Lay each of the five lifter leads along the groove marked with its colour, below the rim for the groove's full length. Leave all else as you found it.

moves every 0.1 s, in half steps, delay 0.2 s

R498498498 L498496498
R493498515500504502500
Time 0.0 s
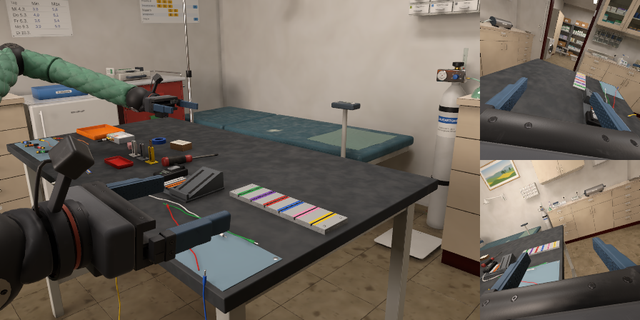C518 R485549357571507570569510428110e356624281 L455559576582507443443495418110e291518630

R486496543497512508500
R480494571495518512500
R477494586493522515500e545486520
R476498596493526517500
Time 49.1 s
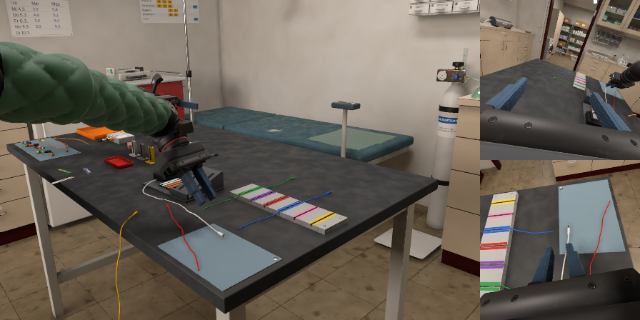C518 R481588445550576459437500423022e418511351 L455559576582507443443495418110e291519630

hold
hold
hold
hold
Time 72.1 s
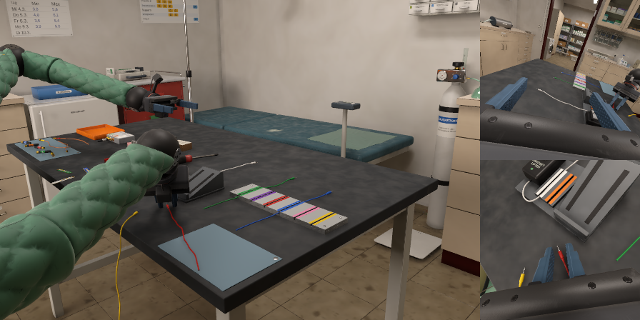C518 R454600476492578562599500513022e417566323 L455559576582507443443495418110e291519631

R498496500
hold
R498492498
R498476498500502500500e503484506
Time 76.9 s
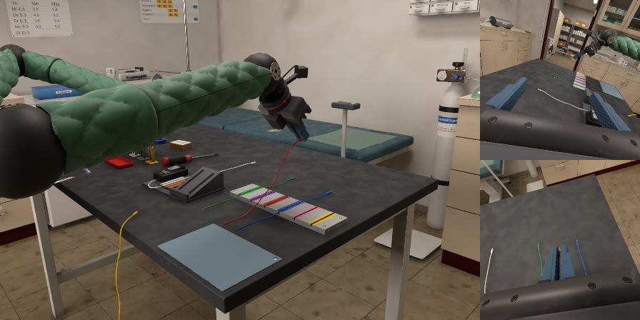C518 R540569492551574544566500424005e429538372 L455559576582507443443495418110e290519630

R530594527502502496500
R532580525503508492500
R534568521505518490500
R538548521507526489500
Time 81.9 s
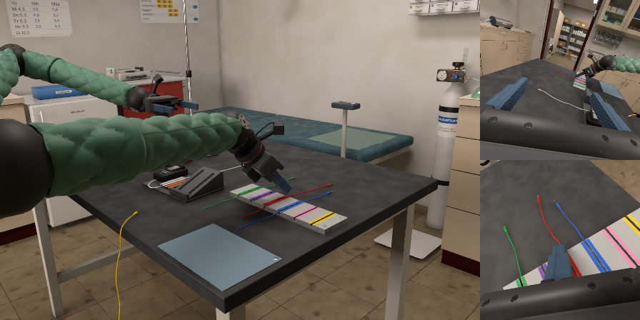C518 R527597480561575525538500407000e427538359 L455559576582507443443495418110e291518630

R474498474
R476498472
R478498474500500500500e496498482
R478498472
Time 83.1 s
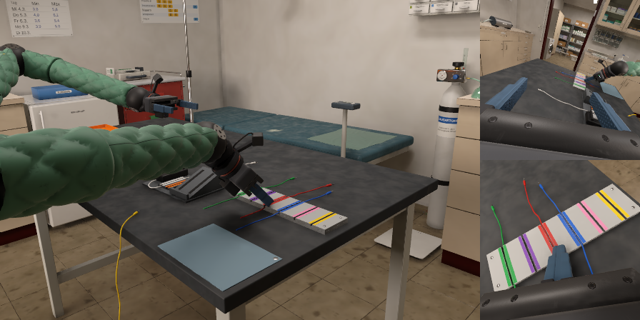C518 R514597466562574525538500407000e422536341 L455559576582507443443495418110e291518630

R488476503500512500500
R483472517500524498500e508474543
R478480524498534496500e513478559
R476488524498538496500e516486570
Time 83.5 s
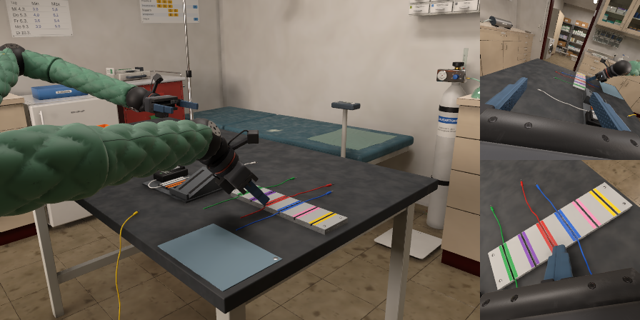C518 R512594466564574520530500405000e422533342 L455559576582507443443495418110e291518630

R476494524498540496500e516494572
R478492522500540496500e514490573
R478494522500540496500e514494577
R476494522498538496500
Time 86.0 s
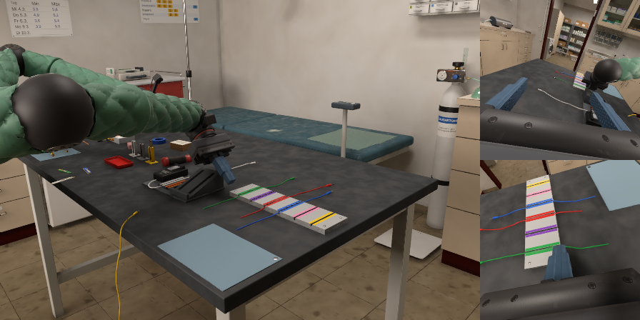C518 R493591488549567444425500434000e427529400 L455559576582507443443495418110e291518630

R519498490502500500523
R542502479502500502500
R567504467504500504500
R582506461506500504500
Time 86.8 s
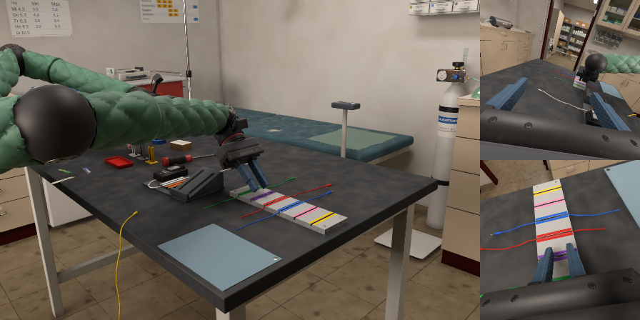C518 R513594478546571446424499435023e428533397 L455559576582507443443495418110e291518630

R529508486502500500500
R508514495
R498516500
R496512500
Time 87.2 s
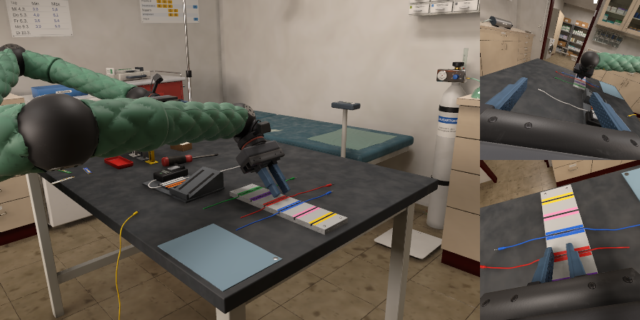C518 R523596474545572448425500434023e428537398 L455559576582507443443495418110e291518630

R496510500
R496508500
R498510498
R500510496
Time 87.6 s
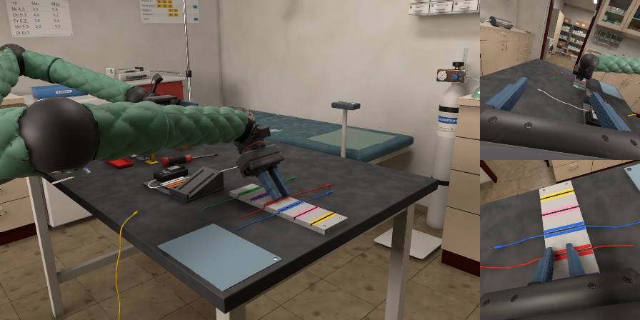C518 R523598474546572448425500434023e428537398 L455559576582507443443495418110e291518630

hold
R498508498
R498502498
R498492498
R498484498
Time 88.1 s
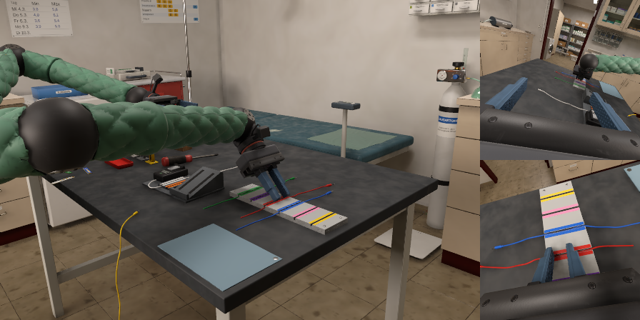C518 R523598474546572447425500434023e428538398 L455559576582507443443495418110e291518630

R494476500
R483476513
R469484530498500498500
R453490552496500498500
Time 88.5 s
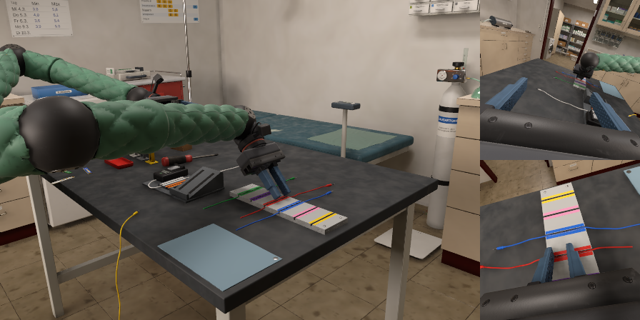C518 R523595474546572448425500434023e428536398 L455559576582507443443495418110e290518630

R444490566494500496500
R438486573494500496500
R438486569494500496500
R449488556496500496500
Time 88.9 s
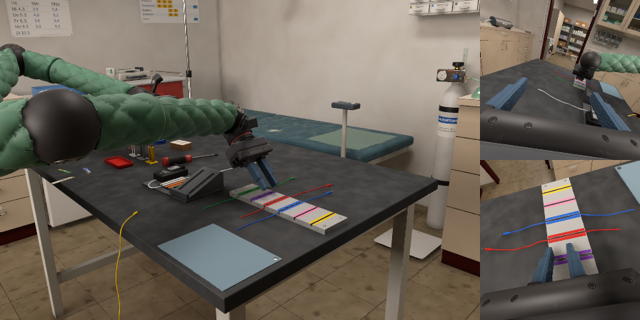C518 R514593486547569446425500434023e427534407 L455559576582507443443495418110e291518630

R462492541
R480494520
R492496505
L498496498
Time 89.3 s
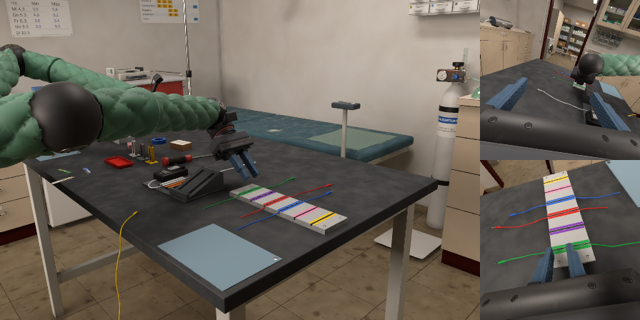C518 R505592497549567444425500434023e425533414 L455559576582507443443495418110e291518630

hold
R496496498
R489490493500492500500
R479486486500484500500
R466486475500474502500
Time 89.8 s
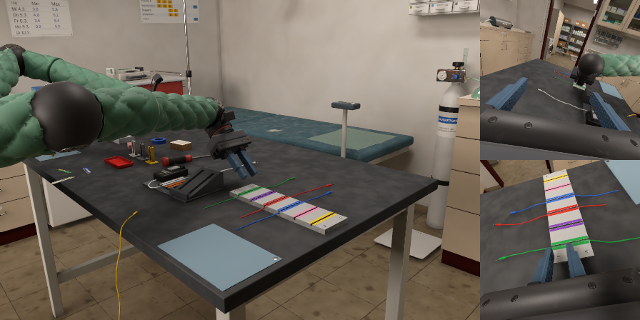C518 R504592498549567444425500434023e425533414 L455559576582507443443495418110e291518630

R454492470500466504500
R450494468500462504500
R450498470498462506500
R452498472498462506500
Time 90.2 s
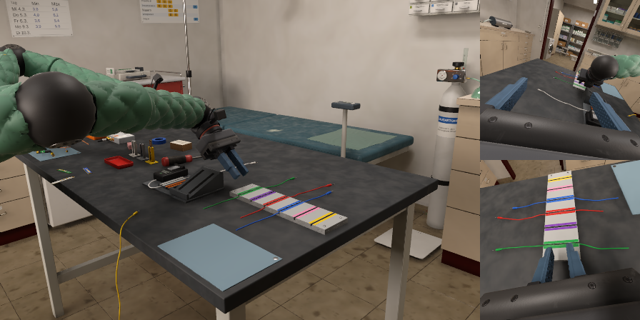C518 R497590493559568456441499420023e426526396 L455559576582507443443495418110e291518630

R454498474500462504500 L498498500
R454496472500462504500
R454496472500462506500
R454498472500462506500
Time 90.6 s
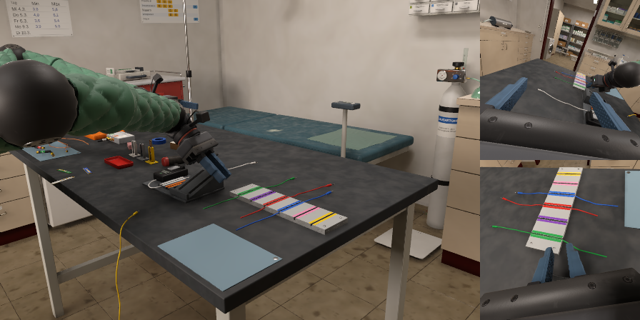C518 R487590488567569473465496406023e426522379 L455559576582507443443495418110e291518630

R456498474500462506500e494494433
R456496474500462504500
R454496474500462504500
R454498474500462506500
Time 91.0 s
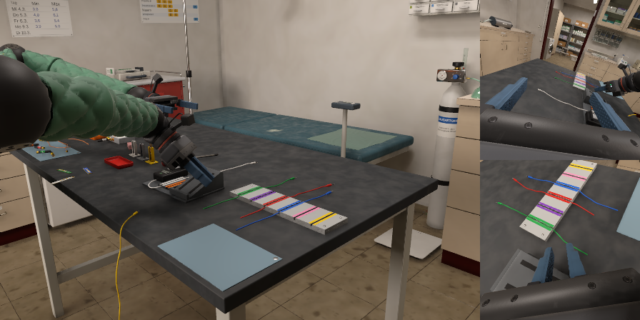C518 R478590482569572491493495400023e424519363 L455559576582507443443495418110e291518630

R456496474500460506500 L498496498
R456496474500460504500e486506433
R456498474500462504500e483504436
R454496474500462504500
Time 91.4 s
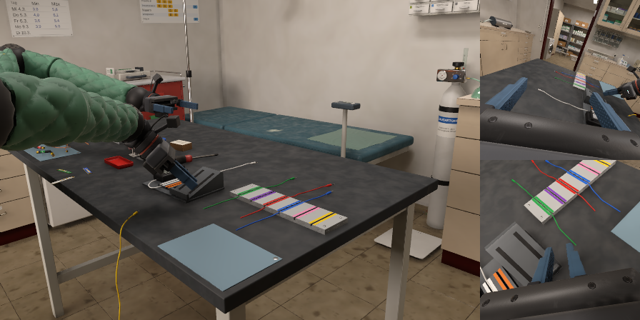C518 R469589477567574510521495402023e420520347 L455559576582507443443495418110e291518630

R456496476500462504500
R454496474500462506500
R454498472500462506500e479508440
R454498472500462504500e477506442
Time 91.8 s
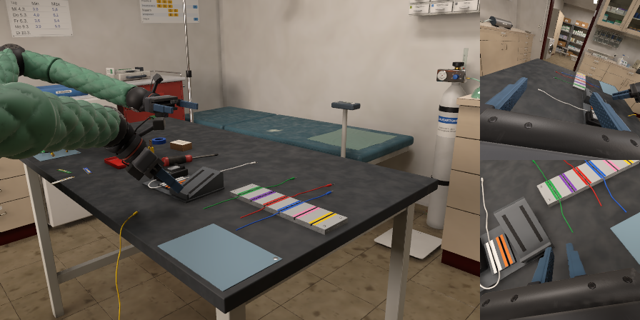C518 R459589473560575527547495412023e416521333 L455559576582507443443495418110e291518630

R450498472500460504500e475506442
R448498472500460506500
R450496472500462506500
R448496470500462506500
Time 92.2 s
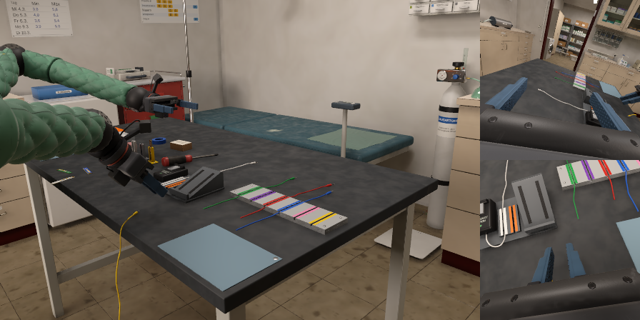C518 R451590468549577540567496426023e411521323 L455559576582507443443495418110e291518630

R446496469500462504500e472504450
R444496469500462504500
R450496472500466504500
R467498481500478504500
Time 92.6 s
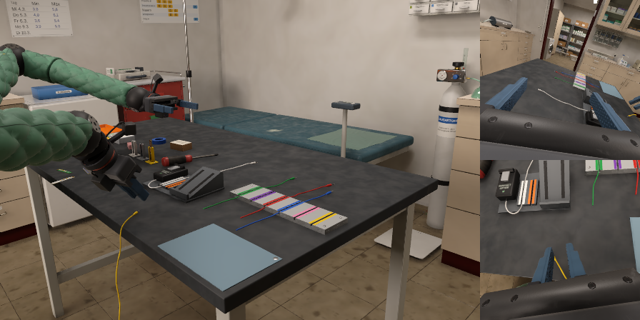C518 R439589461532579552586498450023e403522309 L455559576582507443443495418110e291518630

R489498493500492502500
hold
hold
R503508512
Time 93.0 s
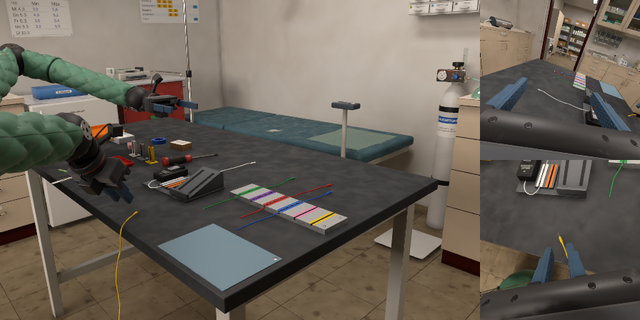C518 R434589459523579556592500462023e401523305 L455559576582507443443495418110e291518630

R510520527
R517536542e538518547
R517544542
R510542527
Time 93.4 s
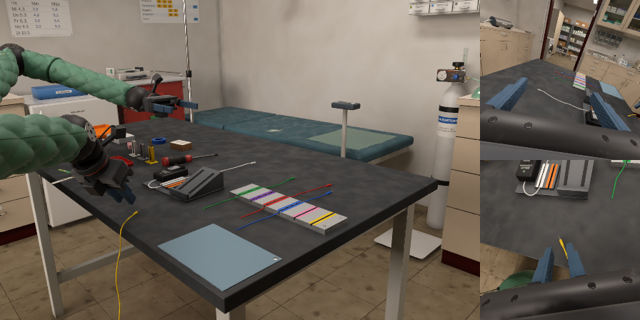C518 R435592463523580556592500461023e405525311 L455559576582507443443495418110e291518630

R501534510
R498516498
hold
hold
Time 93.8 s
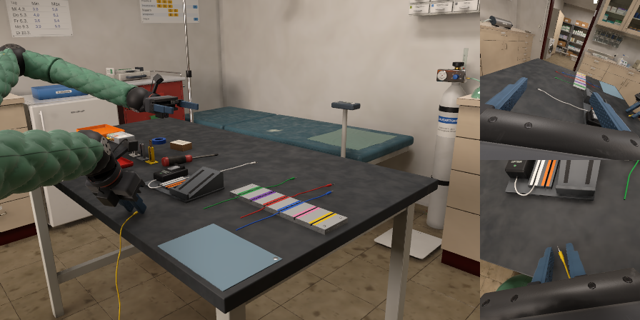C518 R438600468523580556592500461023e409530314 L455559576582507443443495418110e291518630

R496502498500500500500
hold
R496502498500500500477
R496500498
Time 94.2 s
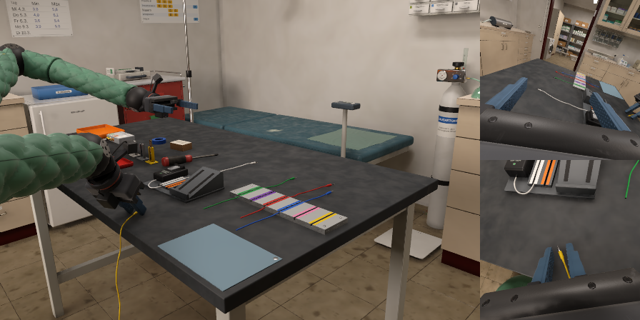C518 R438600467524579556592500461023e409530314 L455559576582507443443495418110e291518630

R498498498
R498498498
R500494500
R498478500
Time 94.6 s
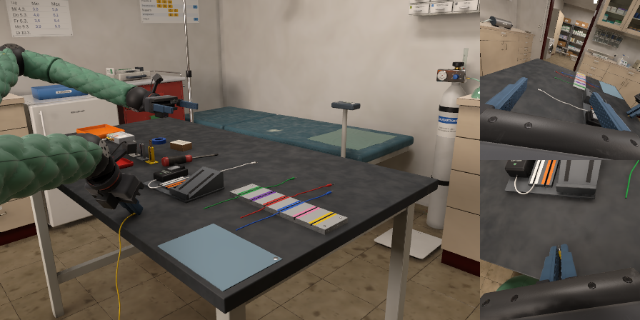C518 R438600467524579556592500461005e409530314 L455559576582507443443495418110e291518630

R498456500e496472504
R498428498e490456503
R500404496e484450499
R507390493500504500500e480446496
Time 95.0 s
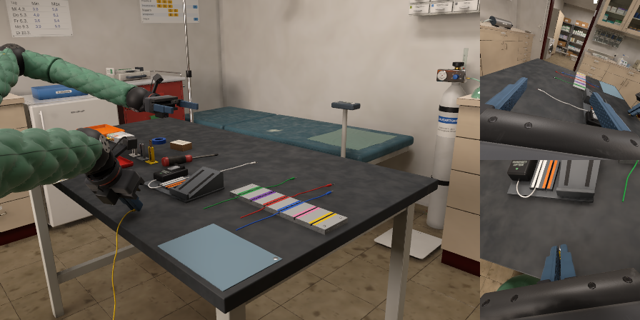C518 R438595467524579556592500461005e407524314 L455559576582507443443495418110e291518630

R511388489500508500500
R517386485500510500500
R519388484500510500500e478454494
R522386482500510500500e478454496
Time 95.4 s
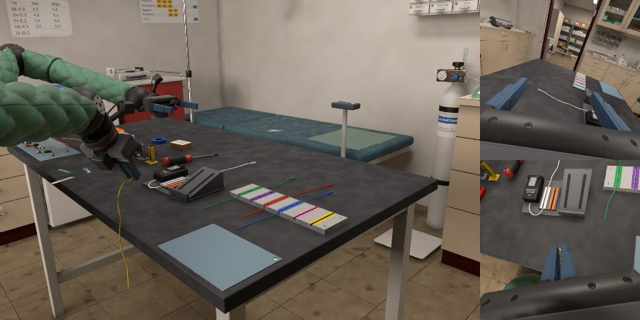C518 R439576466525579555591500459005e403515312 L455559576582507443443495418110e291518630

R520390482500510500500e478456498
R526392480500512498500e480460500
R534394475502512498500e482466501
R553408466502514498500e486476499
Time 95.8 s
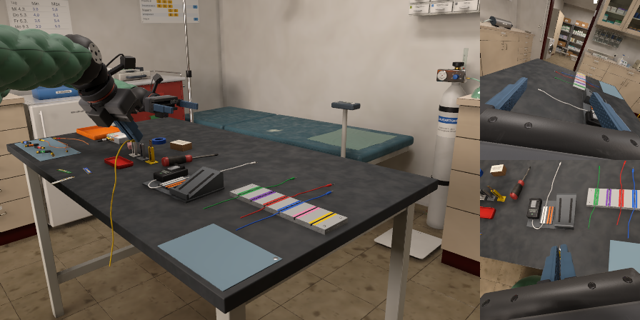C518 R444550462529579553587500451005e396503310 L455559576582507443443495418110e291518630

R570432456500514500500e492488497
R587456449500516498500e498502496
R593478446502516498500e504512496
R599492444502516498500e508520497
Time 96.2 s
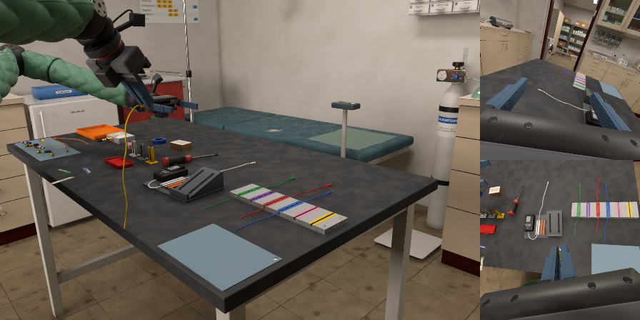C518 R454535456534579551583500444005e393500309 L455559576582507443443495418110e291518630

R597494444502514498500e512520501
R597498444500514498500e514520503
R599498444500516496500e515518507
R597500446502516496500e517518509
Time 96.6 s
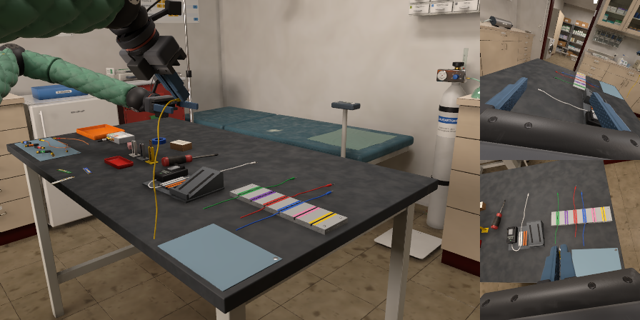C518 R477532443540578548576500435005e394503307 L455559576582507443443495418110e291518630

R597498444502516498500e519518514
R597498442502514498500e523518518
R593498448500514498500
R580498454500512496500
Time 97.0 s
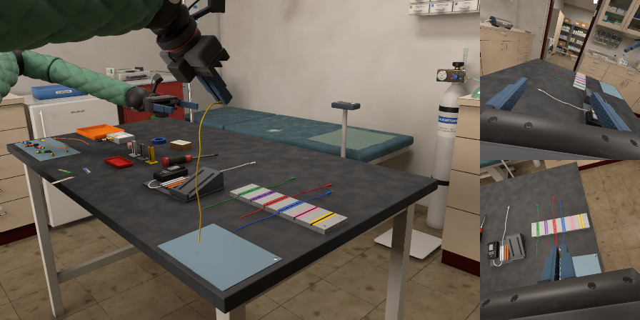C518 R496532433546577544569500428005e395506308 L455559576582507443443495418110e291518630

R557498467500510496500
R530496480
R509494493
hold
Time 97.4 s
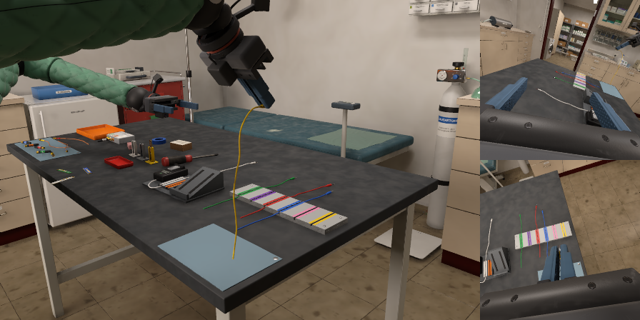C518 R514533423551576540562500422005e398508310 L455559576582507443443495418110e291518630

hold
hold
hold
hold
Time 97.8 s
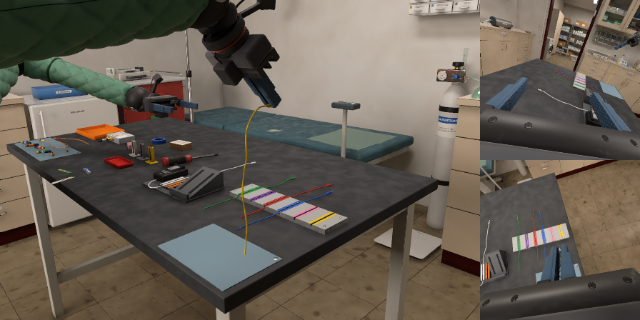C518 R514532422551576540562499422005e399508310 L455559576582507443443495418110e291518630

hold
hold
hold
hold
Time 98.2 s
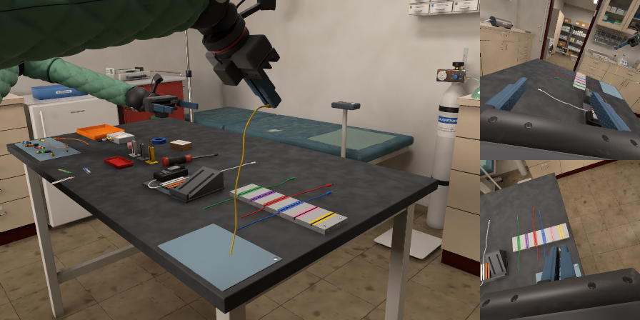C518 R514532423551576540562499422005e399508310 L455559576582507443443495418110e291518630

hold
hold
hold
hold
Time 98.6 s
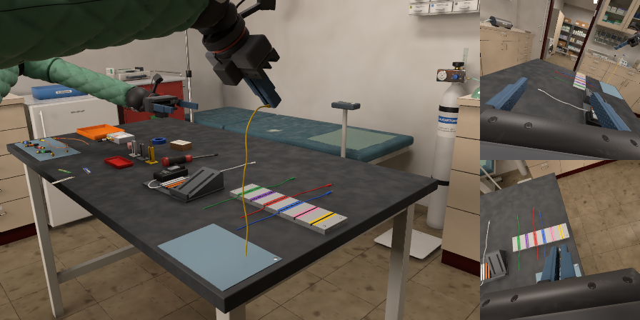C518 R514532423551576540562499422005e399508310 L455559576582507443443495418110e291518630

hold
hold
hold
hold
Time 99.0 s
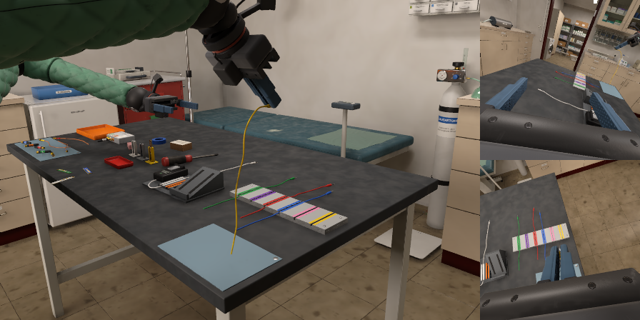C518 R514532423551576540562499422005e399508310 L455559576582507443443495418110e291518630

hold
hold
hold
hold
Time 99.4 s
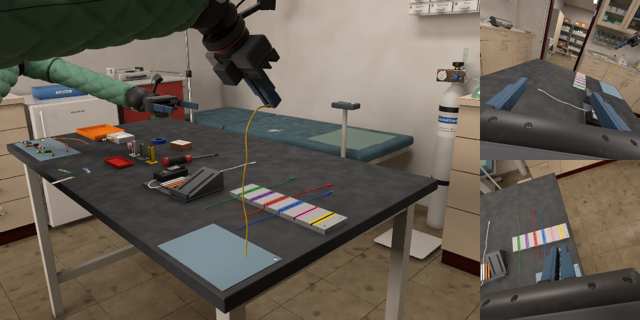C518 R514532423551576540562499422005e399508310 L455559576582507443443495418110e291518630

hold
hold
hold
R511508511
